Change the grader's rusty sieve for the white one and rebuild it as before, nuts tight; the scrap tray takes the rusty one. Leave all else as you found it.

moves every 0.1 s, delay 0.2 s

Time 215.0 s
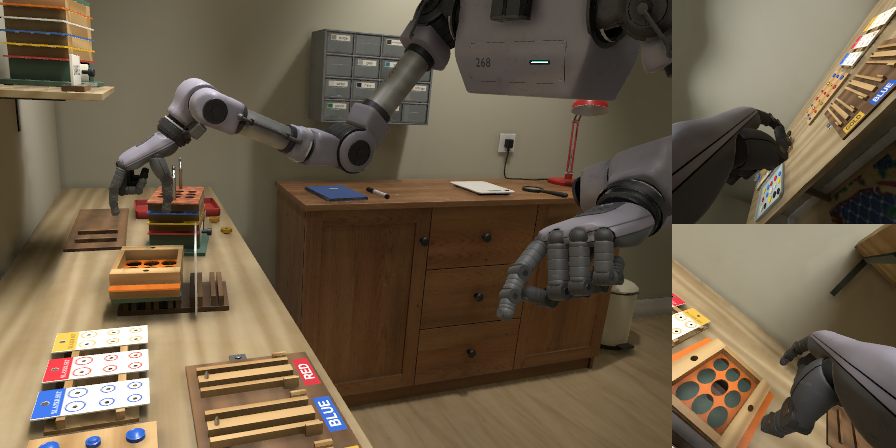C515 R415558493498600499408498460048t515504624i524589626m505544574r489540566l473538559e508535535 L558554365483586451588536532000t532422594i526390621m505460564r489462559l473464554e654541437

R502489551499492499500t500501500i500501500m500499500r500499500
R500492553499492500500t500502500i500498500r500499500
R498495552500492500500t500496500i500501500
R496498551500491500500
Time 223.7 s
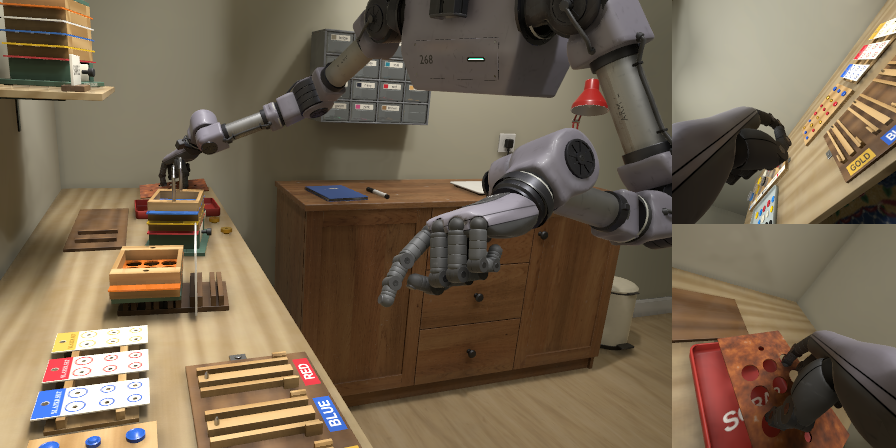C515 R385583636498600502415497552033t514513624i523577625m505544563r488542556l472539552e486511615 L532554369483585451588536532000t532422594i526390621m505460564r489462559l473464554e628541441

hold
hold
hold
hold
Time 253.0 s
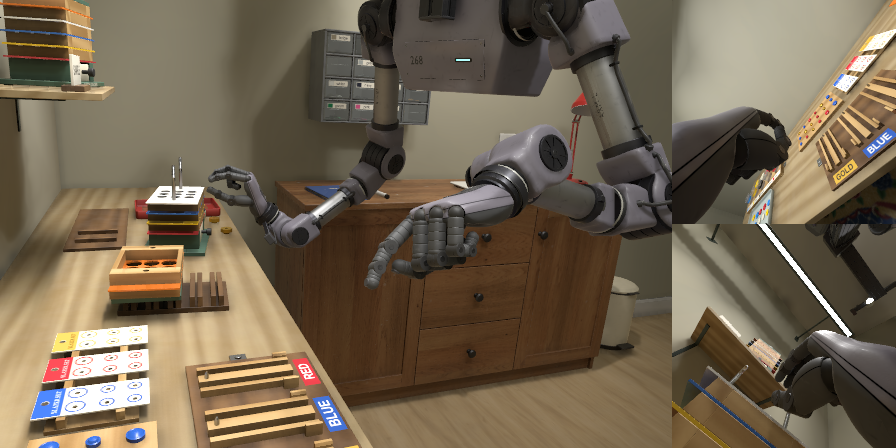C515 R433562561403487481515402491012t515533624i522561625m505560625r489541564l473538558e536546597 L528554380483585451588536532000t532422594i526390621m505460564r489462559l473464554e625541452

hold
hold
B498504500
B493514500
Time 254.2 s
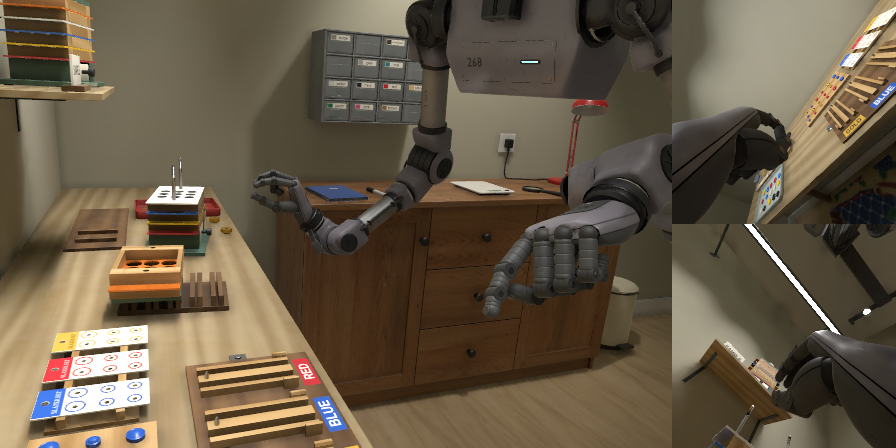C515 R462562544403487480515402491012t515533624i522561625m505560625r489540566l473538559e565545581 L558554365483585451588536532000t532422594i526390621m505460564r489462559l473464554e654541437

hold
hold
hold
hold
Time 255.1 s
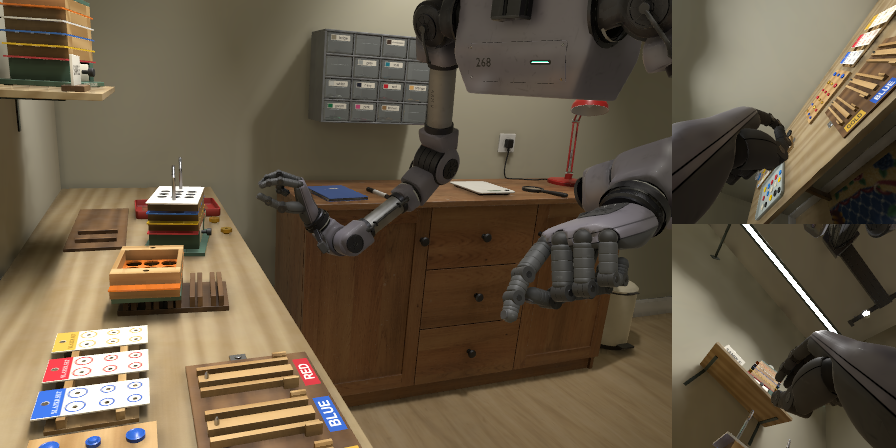C515 R463561544403487480515402491012t515533624i522561625m505560625r489540566l473538559e566545581 L558554364483585451588536532000t532422594i526390621m505460564r489462559l473464554e655541437

R478504463504489488500m500506500
R479505462504488487500
R480505462505488486500
R479505461505489485500
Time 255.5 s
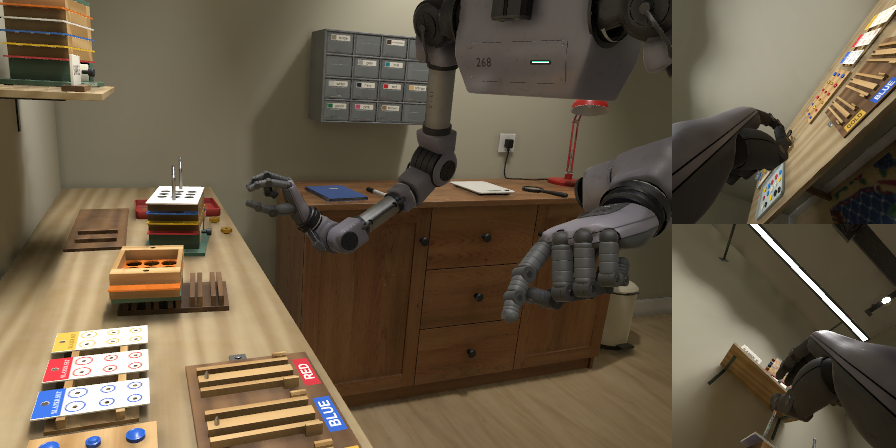C515 R455564532405501468503401488023t515528625i522566625m505566625r489540566l473538559e562547578 L558554364483585451588536532000t532422594i526390621m505460564r489462559l473464554e655541437

R480505462506490484500
R482505463506490484500
R482504465507492484500
R482502466508493484500
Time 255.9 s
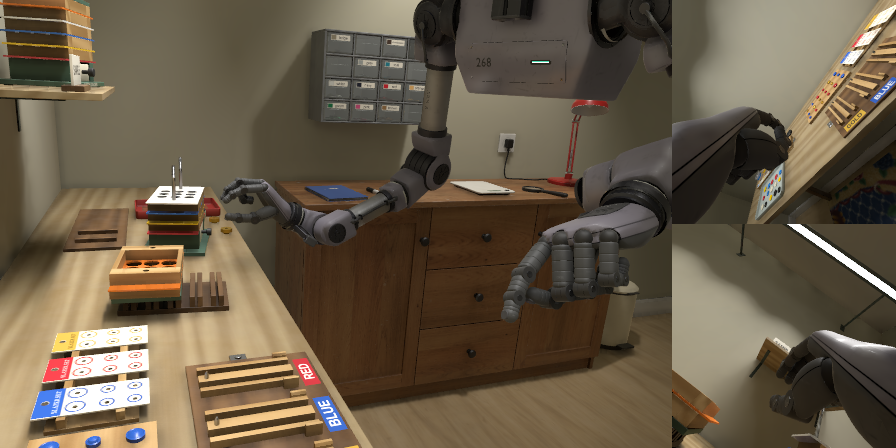C515 R446567515414524454484403480024t515528624i522567625m505567625r489540566l473538559e557549573 L559554364483585451588536532000t532422594i526390621m505460564r489462559l473464554e655541437

R482501467508495483500
R482500468508497483500
R482499470509498483500
R481497472509500483500
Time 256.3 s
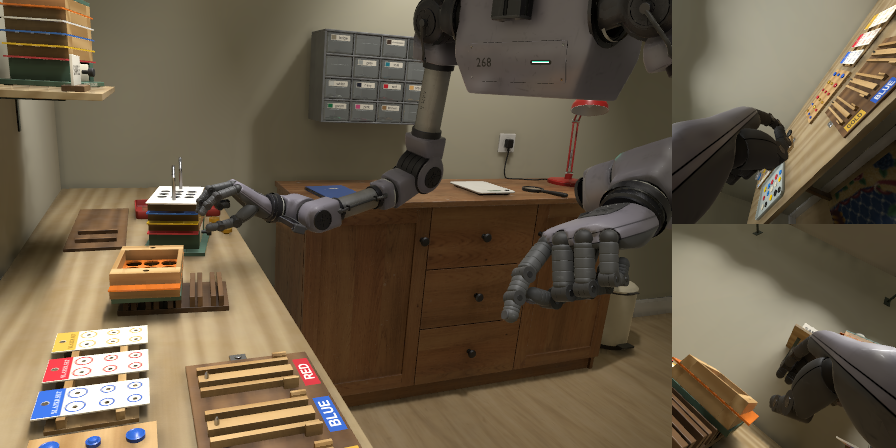C515 R439569501428549451463413468024t515528624i522567625m505567625r489540566l473538559e551550566 L559554365483585451588536532000t532422594i526390621m505460564r489462559l473464554e655541437

R481497476509502484500
R480497478509504484500
R480497479509505485500
R480499480509506485500
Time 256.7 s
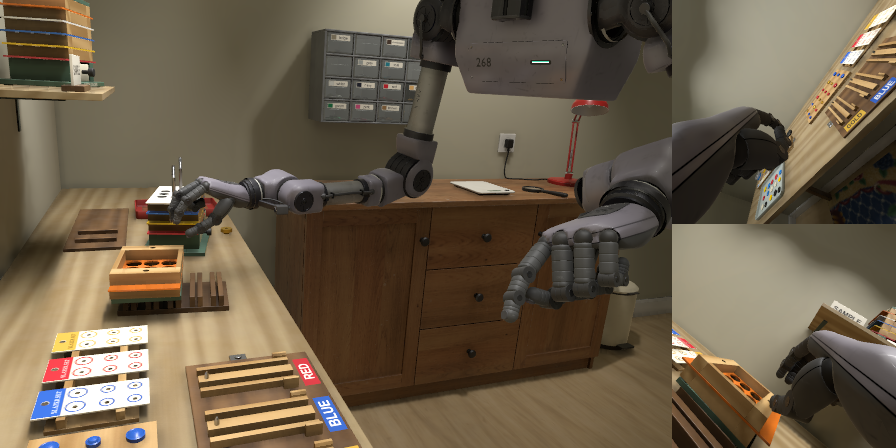C515 R431569489442571459442429459024t515528624i522567625m505567625r489540566l473538559e542550554 L559554364483585451588536532000t532422594i526390621m505460564r489462559l473464554e655541437

R479501479509506484500
R479502479509506485500
R480503479508507485500
R482504480508507485500
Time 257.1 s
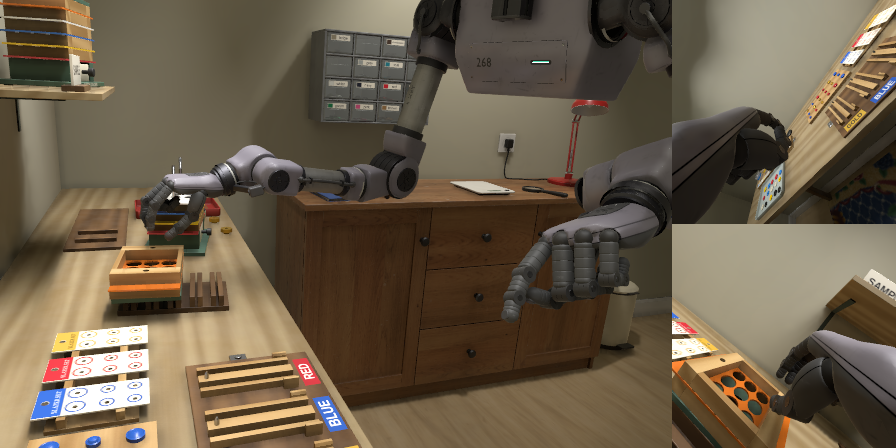C515 R420570480461589475423454457024t515528624i522567625m505567625r489540566l473538559e530546539 L559554364483585451588536532000t532422594i526390621m505460564r489462559l473464554e655541437

R483503481508507484500
R484501481508507484500
R486498482508508485500
R488497485508508486500
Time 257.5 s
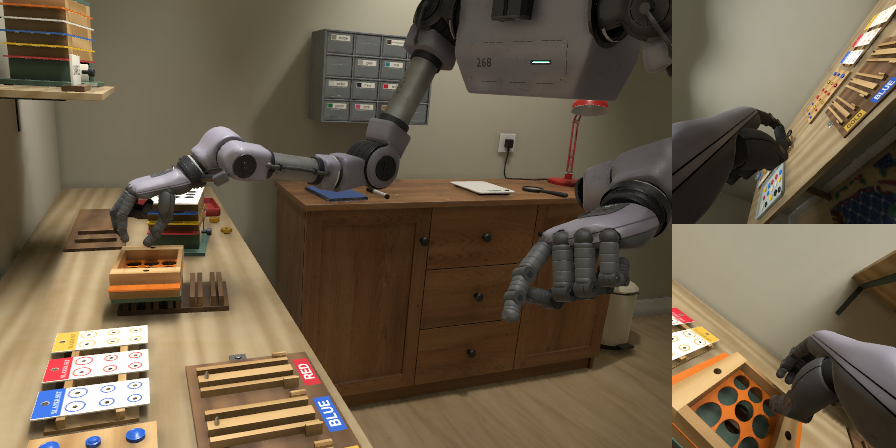C515 R414571472481598488410478462024t515528624i522567625m505567625r489540566l473538559e516537524 L559554364483585451588536532000t532422594i526390621m505460564r489462559l473464554e655541437

R491501489507507488500
R494506493506506491500
hold
R500502499501501499500
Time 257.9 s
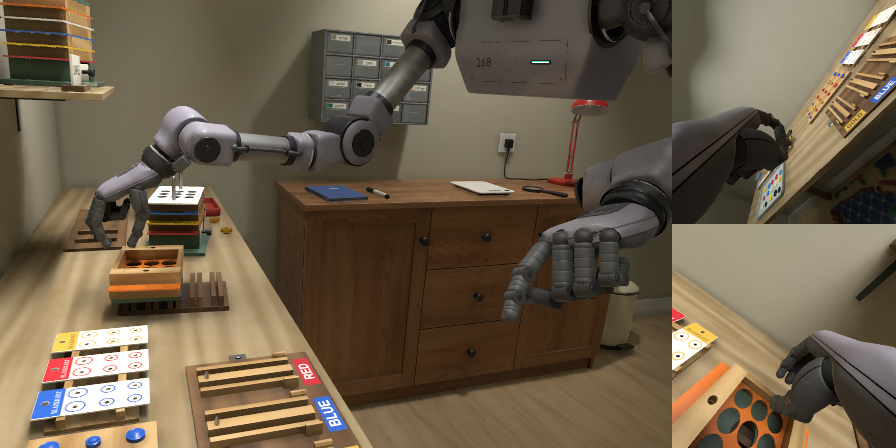C515 R410572468499600499404499471024t515528624i522567625m505567625r489540566l473538559e505524513 L558554364483585451588536532000t532422594i526390621m505460564r489462559l473464554e655541437

R500501500
hold
hold
hold
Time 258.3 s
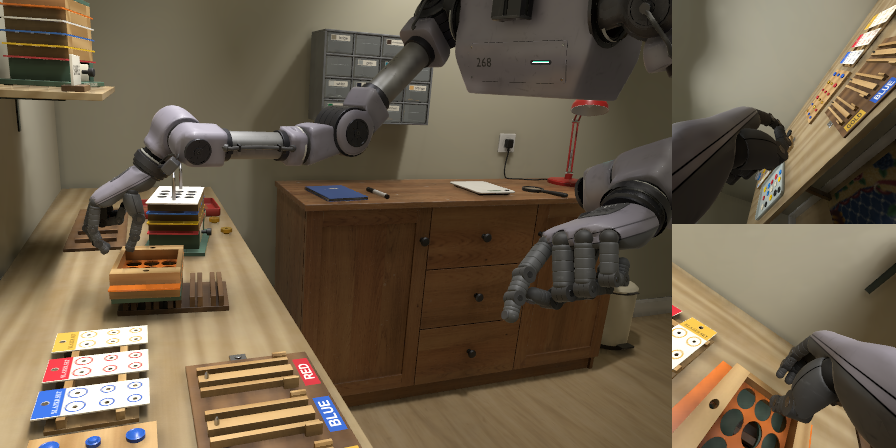C515 R410573467500600500404500472024t515528624i522567625m505567625r489540566l473538559e505523513 L559554364483585451588536532000t532422594i526390621m505460564r489462559l473464554e655541437

hold
hold
R499499501
hold
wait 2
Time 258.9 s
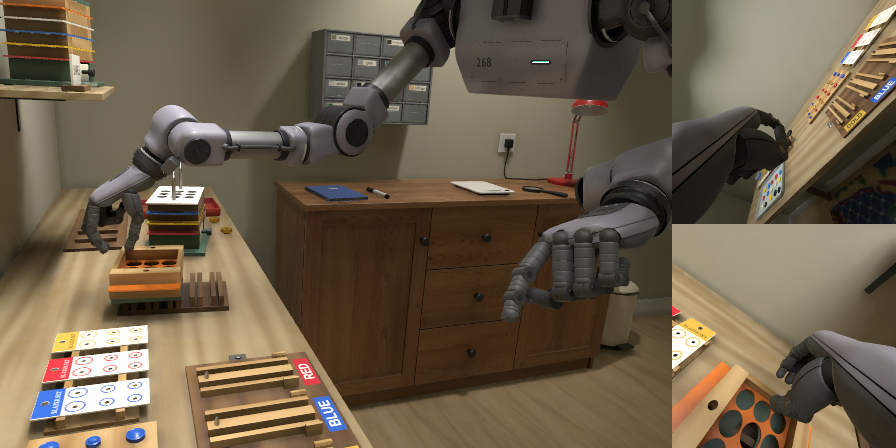C515 R410572468500600500404500472024t515528624i522567625m505567625r489540566l473538559e505523513 L559554364483585451588536532000t532422594i526390621m505460564r489462559l473464554e655541437

R501509500
R501518500
R501520500
R500516500
R500509500
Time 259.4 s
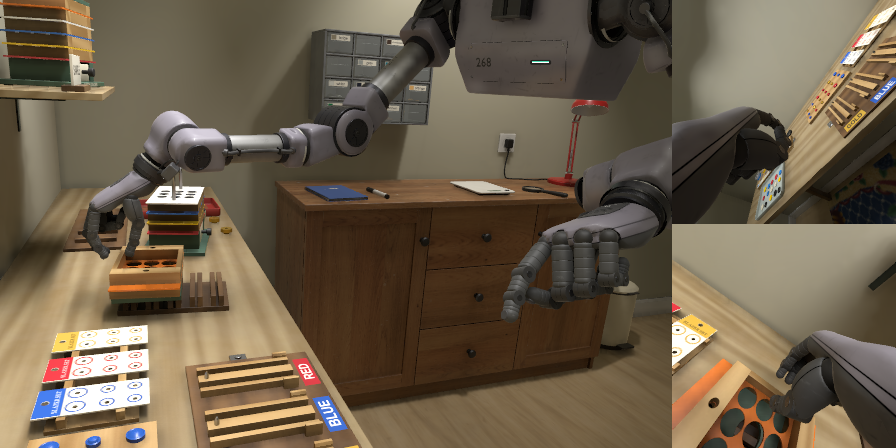C515 R410578468500600500404500472024t515528624i522567625m505567625r489540566l473538559e505523513 L559554364483585451588536532000t532422594i526390621m505460564r489462559l473464554e655541437

hold
hold
Rt500503500i500499500m500499500
Rt500506500i500496500m500496500
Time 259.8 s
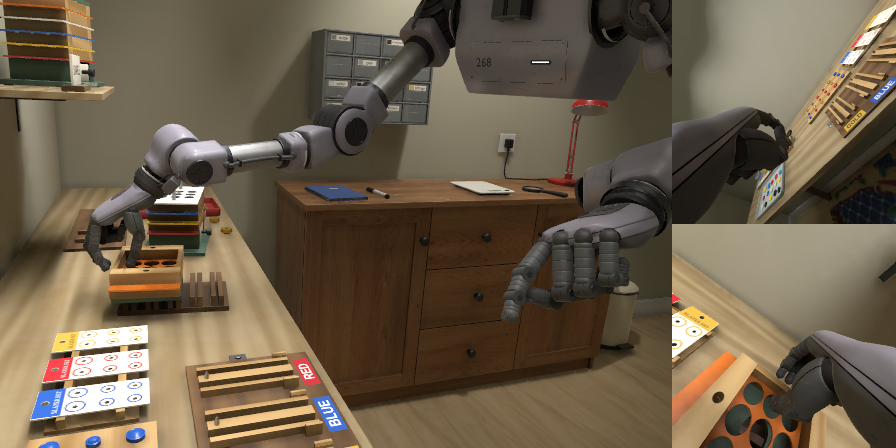C515 R410581468500600500404500472024t515528624i522567625m505567625r489540566l473538559e504523513 L559554364483585451588536532000t532422594i526390621m505460564r489462559l473464554e655541437

Ri500496500
Rt500505500i500495500m500496500
Rt500505500i500495500m500495500
Ri500495500
Rt500505500i500495500m500495500
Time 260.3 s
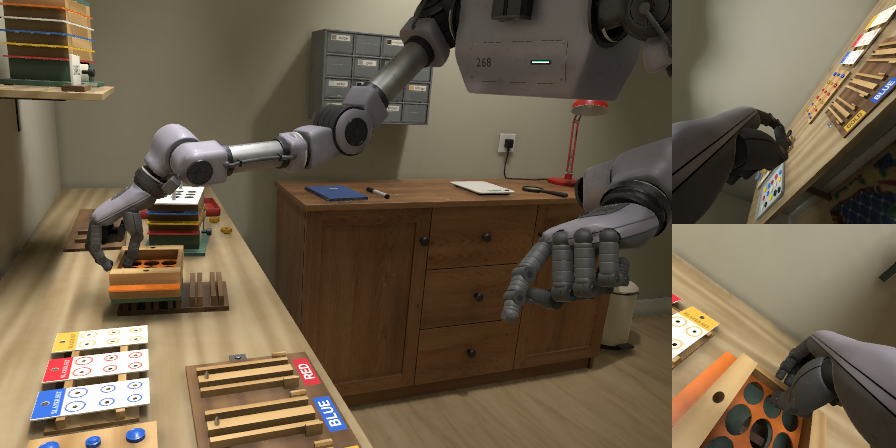C515 R410581468500600500404500472013t515534625i522562625m505562625r489540566l473538559e504523513 L559554364483585451588536532000t532422594i526390621m505460564r489462559l473464554e655541437

Rt500505500i500495500m500495500
Rt500500499i500499500m500495500
Rt501509497i500495498m500497498
Rt503527488i499487495m500489494r500500498l500500498
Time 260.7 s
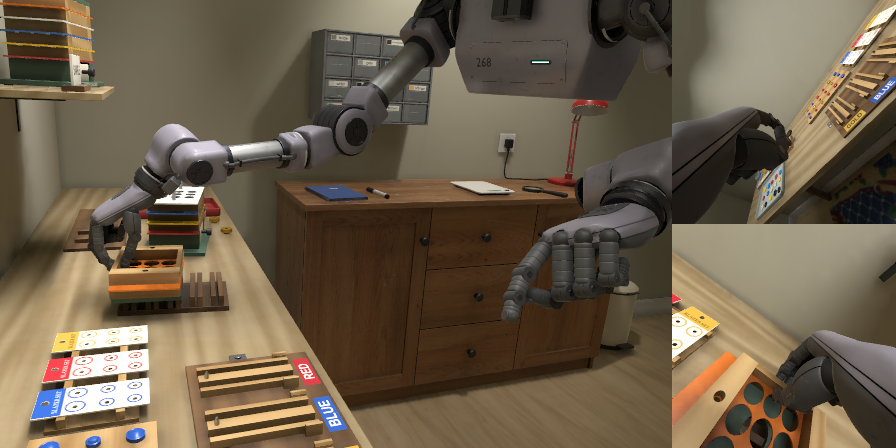C515 R410580468500600500404500472005t515537625i521557626m505557626r489540566l473538559e504523513 L559554364483585451588536532000t532422594i526390621m505460564r489462559l473464554e655541437

Rt506542476i498479490m500483489r500500497
Rt507545471i498476488m500480487l500500497
Rt508544472m500479487r500500497
Rt508543473r500500497l500500498
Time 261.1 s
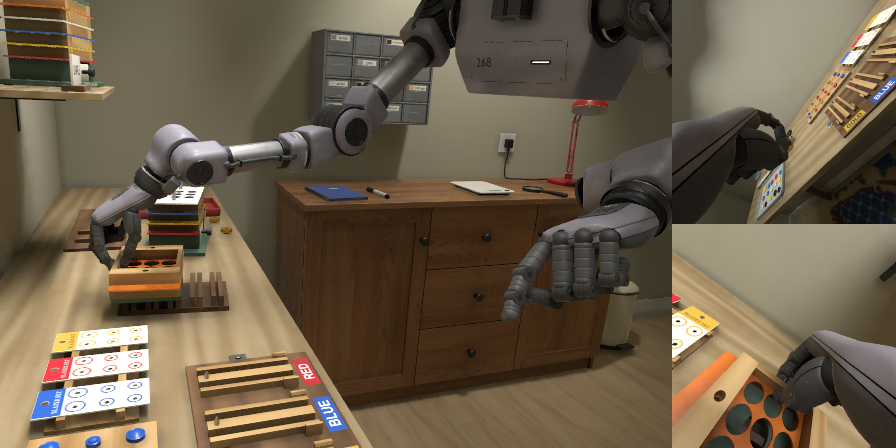C515 R410581468500600500404500472002t514540624i521556625m505556625r489540563l473538557e504523513 L559554364483585451588536532000t532422594i526390621m505460564r489462559l473464554e655541437

Rl500500498
Rr500500497l500500498
R500497500
R500481503t509543473r500501497l500501498
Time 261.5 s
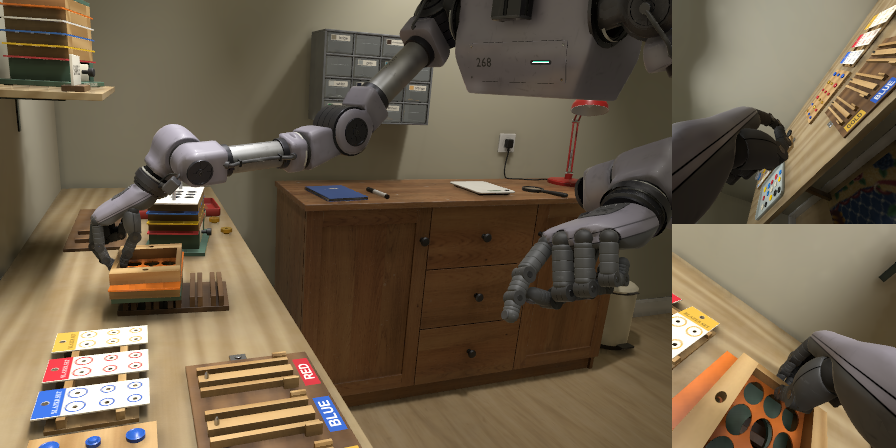C515 R410581468500600500404500472001t514540624i521556625m505556625r489540560l473538555e504523513 L559554364483585451588536532000t532422594i526390621m505460564r489462559l473464554e655541437

R500465508
R500458521
R502461534500501499500r500501499l500501498
R503464541
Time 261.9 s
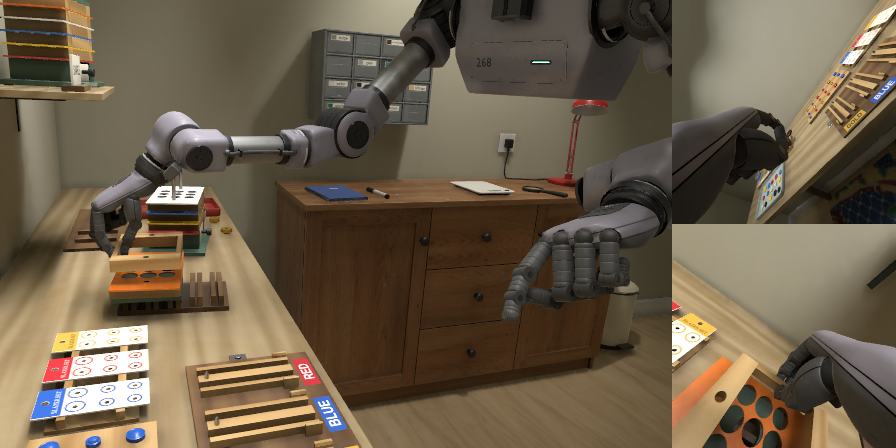C515 R410571470499600500404499472001t514540624i521556625m505556625r488541557l473539553e506526516 L559554364483585451588536532000t532422594i526390621m505460564r489462559l473464554e655541437

R503466543
R502466544500501500500
R502467544
R501468546500501499500
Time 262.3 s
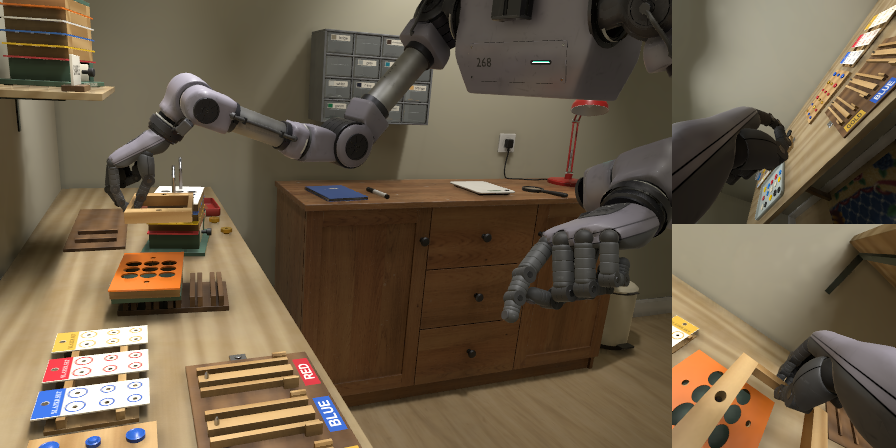C515 R412555488500600499404500473001t514540624i521556625m505556625r488542556l472540551e505532529 L559554364483586451588536532000t532422594i526390621m505460564r489462559l473464554e655541437

R498471547
R495475549500501499500
R492480550501502499500
R488486551
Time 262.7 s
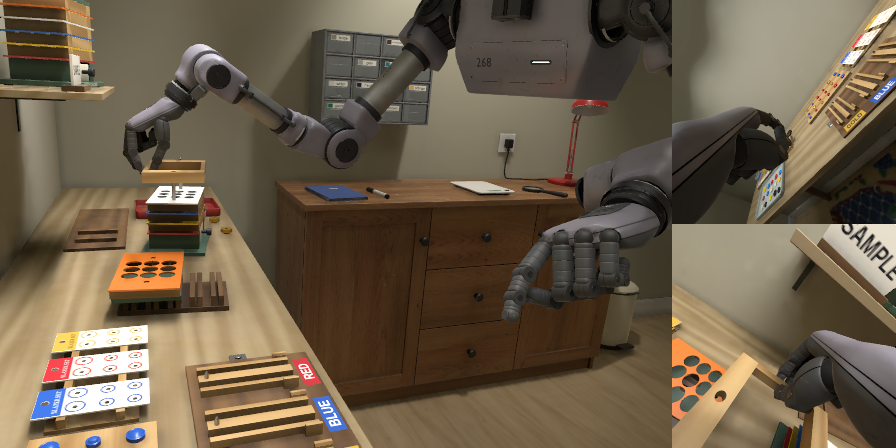C515 R412542508500600499403499475001t514540624i521556625m505556625r488542556l472540551e500531548 L559554364483586451588536532000t532422594i526390621m505460564r489462559l473464554e655541436

R484491552500501500500
R481497551500502500500
R479501551
R478504548500501500500
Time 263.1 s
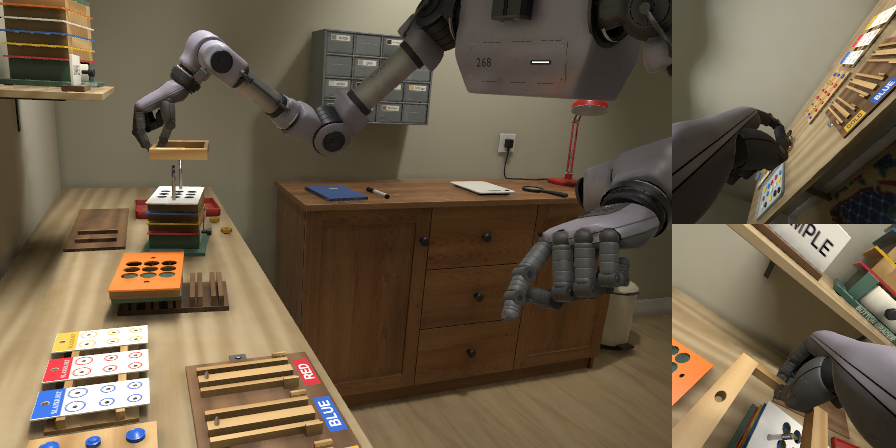C515 R407537530500600500403500477001t514540624i521556625m505556625r488542556l472540551e496524571 L559554364483586451588536532000t532422594i526390621m505460564r489462559l473464554e655541436

R479506545500501500500
R485511533
R492516520500501500500
R497513507
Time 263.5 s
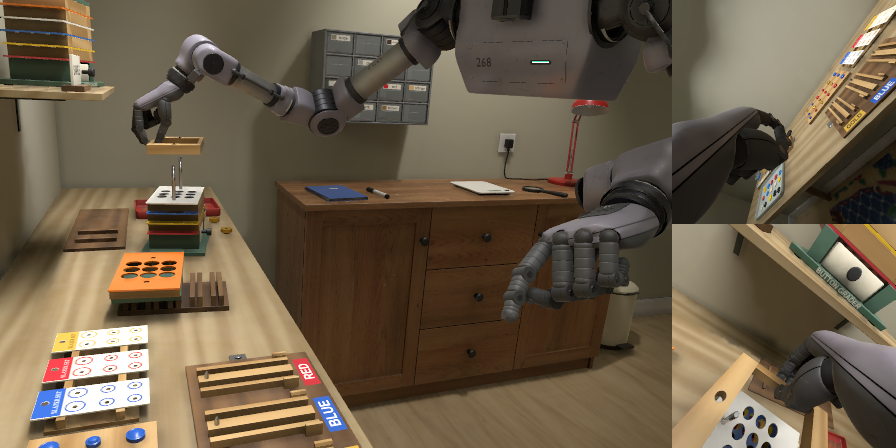C515 R399539551501600500402501478001t514540624i521556625m505556625r488542556l472540551e495516585 L559554365483586451588536532000t532422594i526390621m505460564r489462559l473464554e655541437

R499505502
hold
Rt510542473i498475487r500501499l500501500
hold
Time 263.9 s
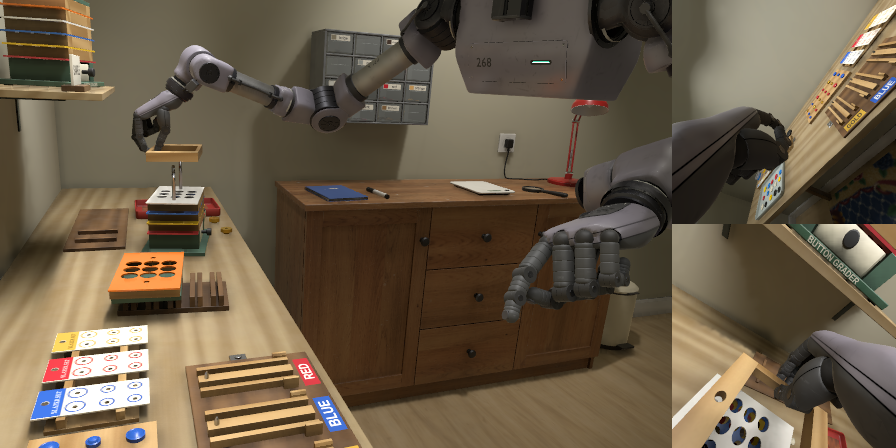C515 R397543554501600500402501479001t514540624i521556625m505556625r488542556l472540551e495517585 L559554364483585451588536532000t532422594i526390621m505460564r489462559l473464554e655541437

R501501499499501501500
R502503499
R502505500499501501500
R500505500
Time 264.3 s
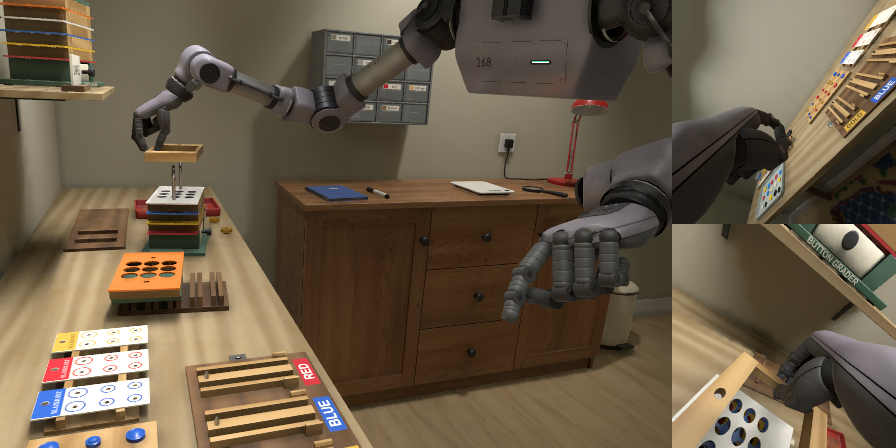C515 R398544554500600499402499480001t515540624i521557625m505556625r488543556l472540551e496517586 L558554364483585451588536532000t532422594i526390621m505460564r489462559l473464554e655541437

R500506500
R500506500
hold
hold
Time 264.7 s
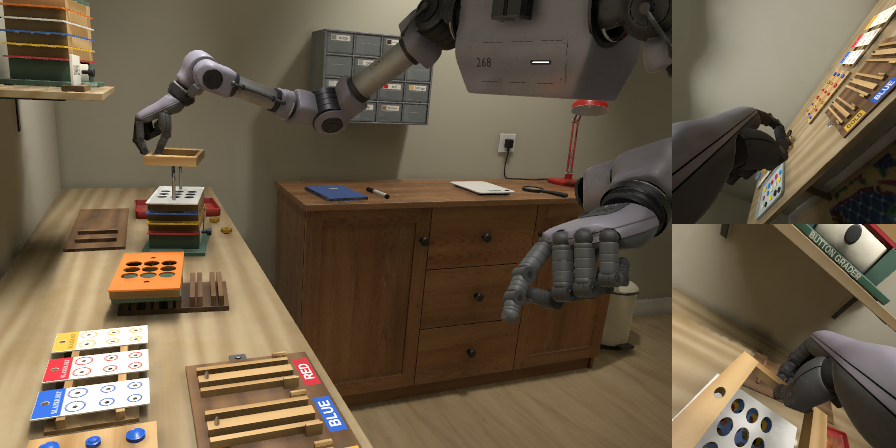C515 R398546554499600498402498480001t515540624i521557625m505556625r488543556l472540551e497518586 L559554364483585451588536532000t532422594i526390621m505460564r489462559l473464554e655541437

hold
R500496500
R500492500
R500493500
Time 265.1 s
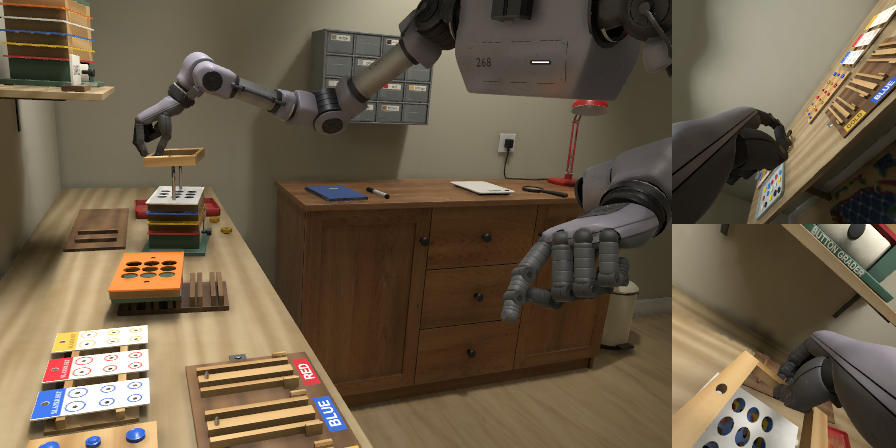C515 R398546554499600498402499480001t516540624i521557625m505556625r488543556l472540551e497518587 L559554364483585451588536532000t532422594i526390621m505460564r489462559l473464554e655541437

hold
Rt507542474
hold
hold
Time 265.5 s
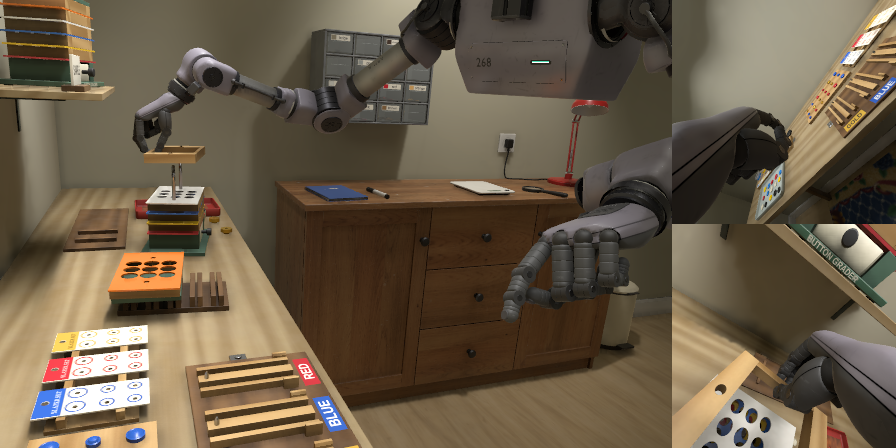C515 R398544554499600498402499480001t516540624i521557625m505556625r488543556l472540551e497517587 L559554364483585451588536532000t532422594i526390621m505460564r489462559l473464554e655541437

R500499501499497502500
R500499502499494503500
R500501502499495502500
R500503500
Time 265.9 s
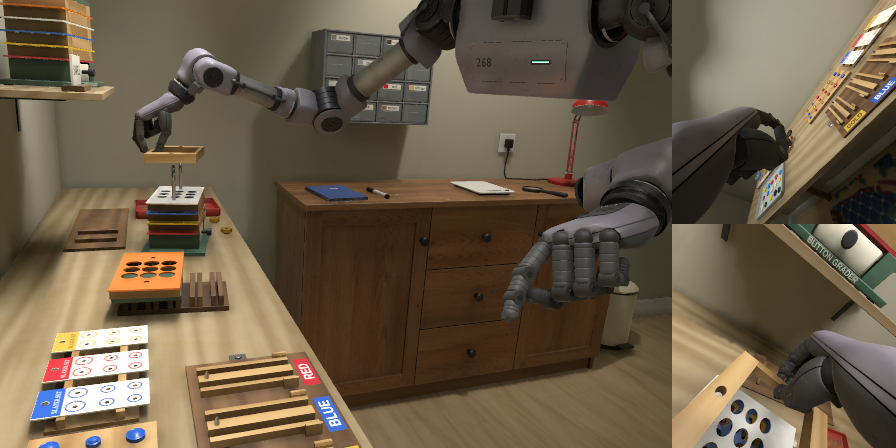C515 R398544554497600498403496478001t515540624i521557625m505556625r488543556l472540551e498516590 L559554364483585451588536532000t532422594i526390621m505460564r489462559l473464554e655541437

R500503499
R500503500
R500502500
R500501499
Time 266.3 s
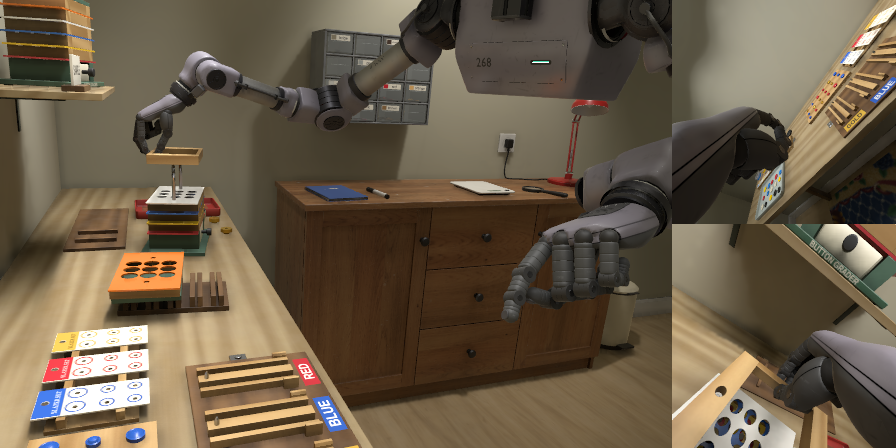C515 R398545554496600497403495474001t515540624i521557625m505556625r488543556l472540551e498516590 L559554364483585451588536532000t532422594i526390621m505460564r489462559l473464554e655541437

R501501499
R501500501
R500500502
R498501502
